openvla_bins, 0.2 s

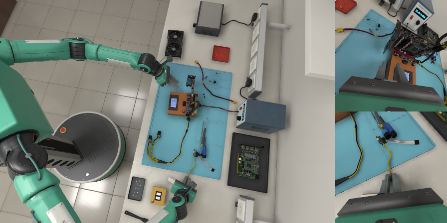R 100 347 1046, 27 -26 93, 89 44 -13, 9. L 45 -147 1105, 70 43 58, -6 84 -55, 28. Camera 1116, 0 -27 -96

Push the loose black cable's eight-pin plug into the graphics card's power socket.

128 128 128 128 128 128 60 128 128 128 128 128 128 65
